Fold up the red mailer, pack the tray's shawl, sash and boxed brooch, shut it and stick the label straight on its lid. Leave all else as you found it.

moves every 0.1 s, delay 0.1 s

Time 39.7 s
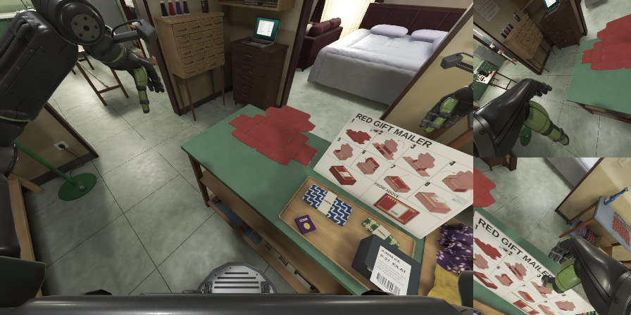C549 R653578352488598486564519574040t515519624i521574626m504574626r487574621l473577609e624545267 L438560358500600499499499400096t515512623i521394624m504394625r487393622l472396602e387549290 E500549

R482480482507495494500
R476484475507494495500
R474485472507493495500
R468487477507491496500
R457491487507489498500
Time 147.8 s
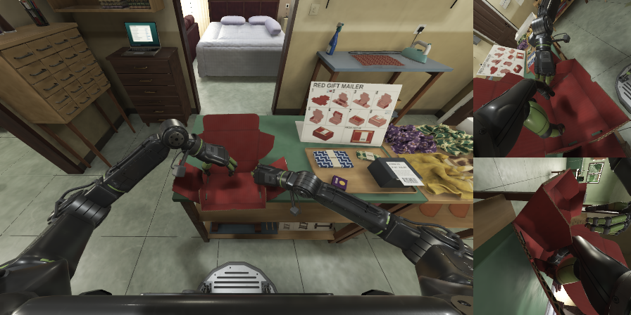C549 R523638347496563578400497496000t515537624i523549625m507551625r490543556l478542551e608600266 L483618332500599510400500493064t515493624i523414625m506414625r491460566l478461560e403596287 E500549

L500499499
L500499498t500497500i500504500m500502500
L498501485500498495500t500487500i500513500m500512500
L496503467499496488500
L494505456498495483500t500488500i500512500m500512500
L493505454498495482500t500496500i500504500m500504500
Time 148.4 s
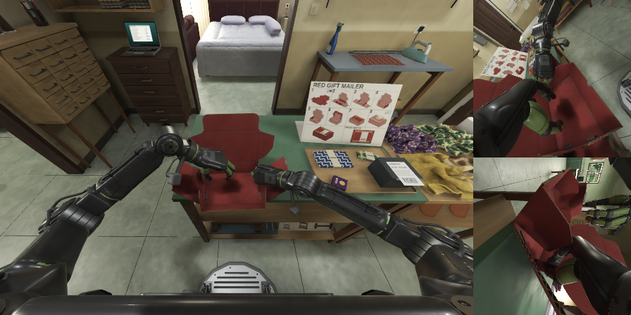C549 R523638347496563578400497496000t515537624i523549625m507551625r490543556l478542551e608600266 L483619323511599509401512489041t515482624i523426625m506424625r491460566l478461560e395600275 E500549

L494506454498495483500t500498500i500503500m500504500
L495506454498495483500t500498500m500503500
L506510465498497488500t500499500i500500501m500501500r500500499
L521515479499499495500t500494499i500502500m500502500r500500498l500500499
Ri499495498 L531519488t500499500i501500500m500500501r499500500l501500500
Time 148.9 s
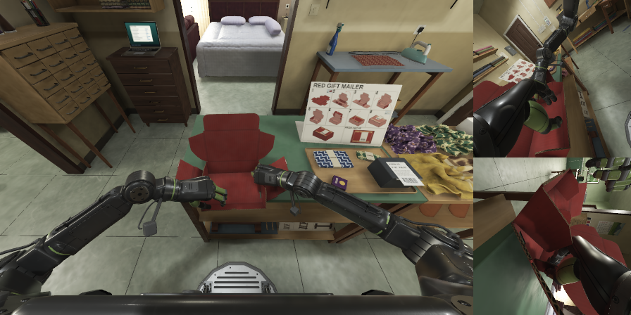C549 R523638347496563578400498497000t515537624i523549625m507551625r490543556l478542551e609600267 L484623302536593508409537481033t515478624i523430626m506430625r491460566l478461560e387605253 E500549

L533520490t500495499i500503499m500503499r499500500l500500499
L532520490t500501500i500499500m500501500r500500501l500500501
L531519490
L527519495t500502501i500499501m500499501
L522520503
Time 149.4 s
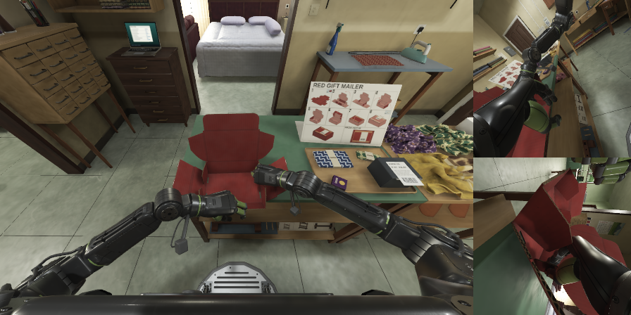C549 R523638347496563578400497497000t515537624i523549625m507551625r490543556l478542551e608600266 L501634297536593508409537481029t515475624i524430625m506431625r490460566l478461560e400616253 E500549

L520520509
L519520511
L513511512e516507506
R500501499501501500500 L504498514e509502509
R500501498502500500500 L499491516
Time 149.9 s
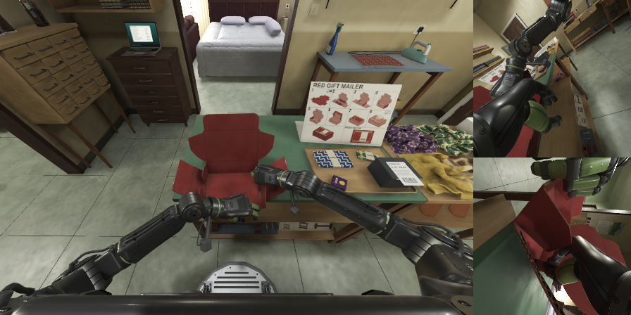C549 R523638347496563578400497497000t515537624i523549625m507551625r490543556l478542551e608601266 L510642302536593508409537481030t515476625i524431626m506431625r490460566l478461560e409621257 E500549

R499501497503500500500 L498491517
R500501498504500500500 L498493516
R500502496506500500500 L499495513
R500503495507500500500 L499495511m500499500
R499503495507500500500 L499495511
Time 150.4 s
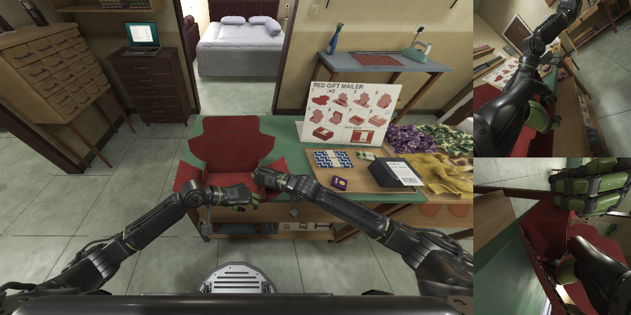C549 R523639346496556583400497497000t515537624i523549625m507551625r490543556l478542551e607604261 L510639310536593508409537481030t515476625i524431626m507431625r490460566l478461560e410619263 E500549

R500502497506500500500 L499496508
Lm499499500
hold
hold
hold
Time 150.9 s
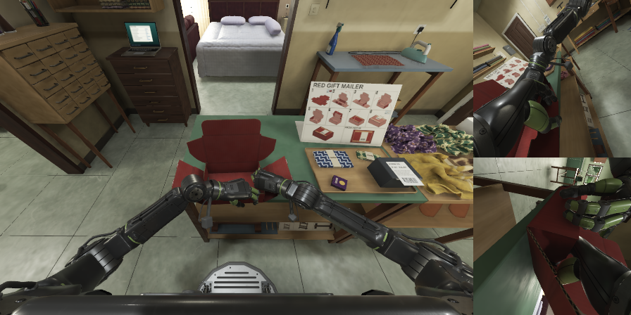C549 R523639346496550586400497497000t515537624i523549625m507551625r490543556l478542551e607606259 L509638313536593508409537481030t515476625i524431626m506431625r490460566l478461560e410618264 E500549

R500500498503500500500
R500500498505500500500
R499500498504500500500
hold
hold
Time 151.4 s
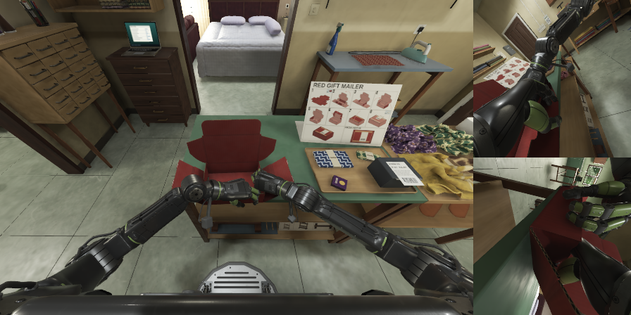C549 R523639346496546589400497496000t515537624i523549625m507551625r490543556l478542551e606608256 L509638313536593508409537481030t515476625i524431626m506431625r490460566l478461560e410618264 E500549

Rt504516495i499496499m499497499
Lm500499500
R500500499503500500500
R500500499506500500500
hold
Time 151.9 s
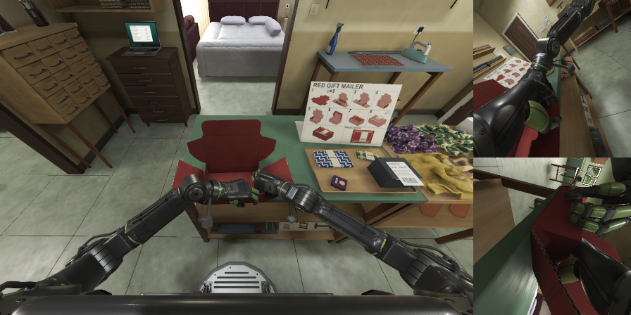C549 R523639346495543590400497496000t516538624i524550626m506552625r490543556l478542551e605609255 L509638313536593508409537481030t515476625i524431626m506431625r490460566l478461560e410618264 E500549

hold
Lm500498500
hold
L500499499t500505500i500495500m499493500
L503498495t500517500i500483500m499479500
L503496491500499500500m499477499
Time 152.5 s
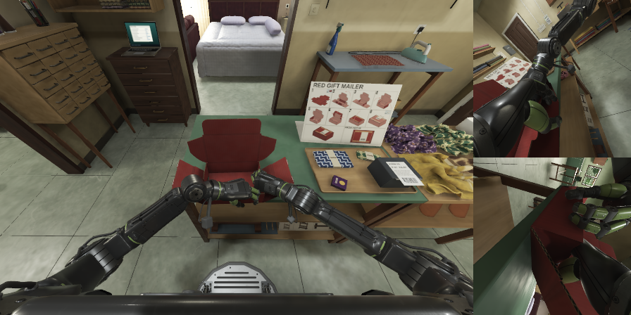C549 R523639346495543590400497496000t516538624i524550626m506552625r490543556l478542551e605609255 L510638312536593508409537481043t515482625i524424626m506423625r490460566l478461560e411619264 E500549

L495488490m499481498
L485480492m500498500
L480476493m501505501
L478476494m501507502
L470476497m501504501
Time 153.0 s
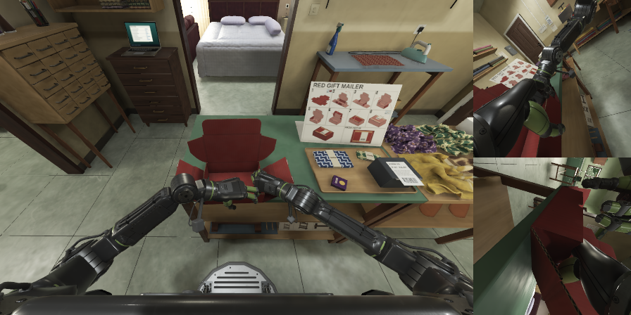C549 R523639346495543590400497496000t516538624i524550626m506552626r490543556l478542551e605609255 L503628308536593508409537480065t515493625i524414626m506412625r490460566l478461560e404615263 E500549

L462477501m500502500
L457477503500500499500
L457478503
L458478502e471475487
L458479503e473475485
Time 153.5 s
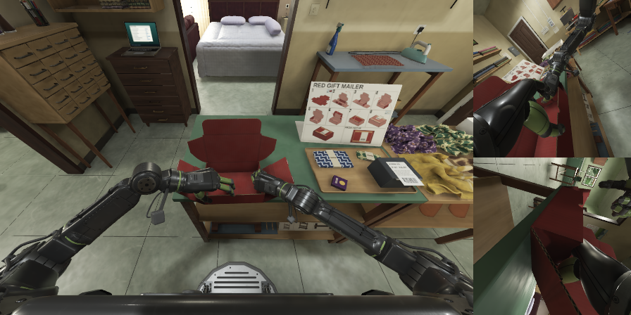C549 R523639346495543590400497496000t516538624i524550626m506552626r490543556l478542551e606609255 L481617310537593509410538480064t515493625i524414626m506414625r490460566l478461560e386602258 E500549

L456487505500498498500e474476477
L453496507501497496500
Rt502514495i498494498 L451500507502497494500
L451501507502496494500
L452501508502496494500
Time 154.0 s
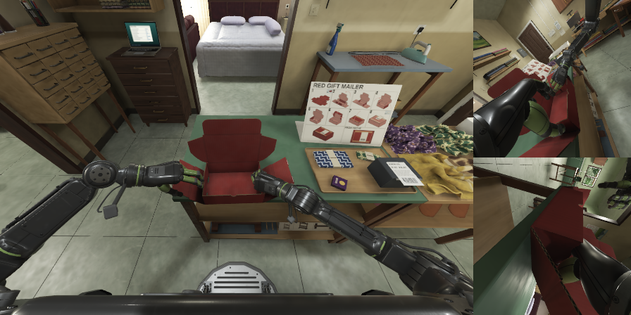C549 R523639346495543590400497496000t515538624i523551626m506552626r490543556l478542551e606609255 L456614314543589513414545476064t515493625i524414626m506414625r490460566l478461560e374590243 E500549

L453500508502497494500
L452501508501497495500
L453501507501496495500
L453501507502496494500
L456501507502497495500
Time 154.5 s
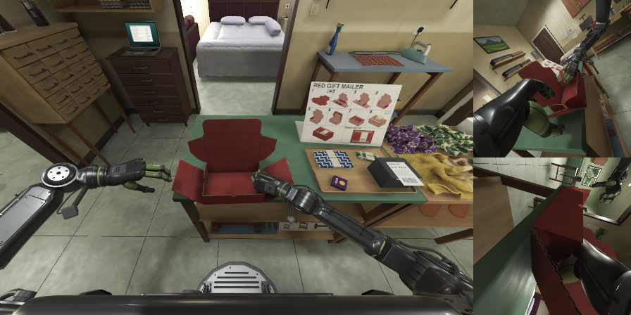C549 R523639346495543590400497496000t515538624i523551626m506552626r490543556l478542551e606609255 L430614319552583519422555472064t515493625i524414626m506414625r490460566l478461560e374591233 E500549

L474501504
L492500501500500499500
hold
hold
hold
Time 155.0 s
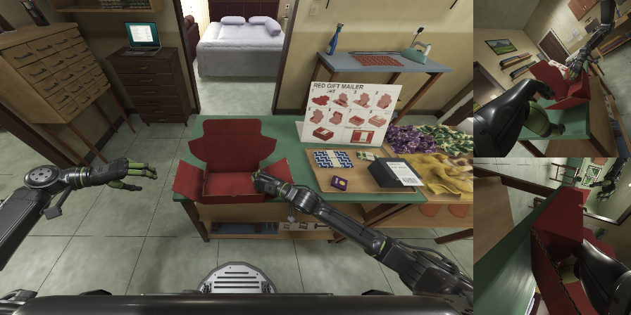C549 R523639346495543590400497496000t515538624i523551626m506552626r490543556l478542551e606609255 L423614320554582521424558471064t515493625i524414626m506414625r490460566l478461560e375592233 E500549

hold
L502499500
hold
L502499499
hold
hold
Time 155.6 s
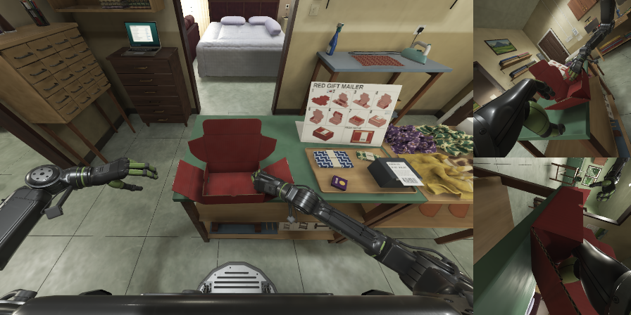C549 R523639346495543590400497496000t515538624i523551626m506552626r490543556l478542551e606609255 L423614320554582521424558471064t515493625i524414626m506414625r490460566l478461560e375592233 E500549

hold
L503514503501501497500
L505528505502502494500
R501501499 L506533506503503492500e516524511
L506533506503503492500
L506533506503503492500
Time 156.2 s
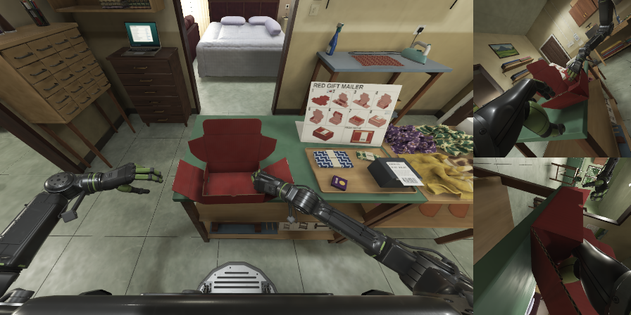C549 R523639346495543590400497496000t515538624i523551626m506552626r490543556l478542551e606609255 L425626323562575521429566476064t515493625i524414626m506414625r490460566l478461560e382602238 E500549

L509531506503503493500
L519517507502504494500
L530503508502505494500
L535496508502506494500
L536495507501506493500
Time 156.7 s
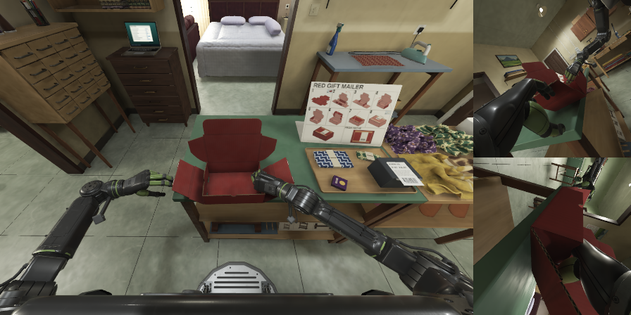C549 R523639345495543590400497496000t515538624i523551626m506552626r490543556l478542551e606609255 L436635327573565519437576484064t515493625i524414626m506414625r490460566l478461560e392612246 E500549

L532493506501505494500
L529492505501506494500e511505514
L527491504501506494500
L527492504501505495500
L529494504501504496500
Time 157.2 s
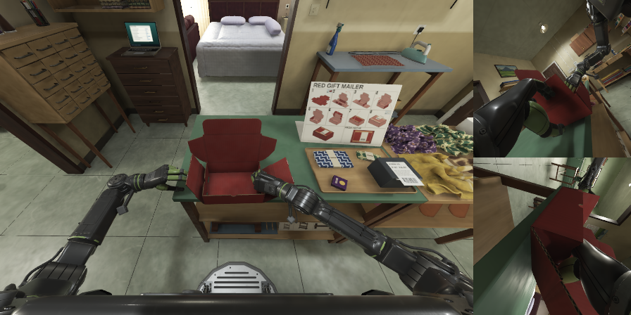C549 R523639345495543590400497496000t515538624i523551626m506552625r490543556l478542551e606609255 L452632330582556511445583492064t515493625i524414626m506414625r490460566l478461560e399616254 E500549

L532497503501504497500i500499499
L533499503501504498500
L532499502500503498500
L521499501
R500500499
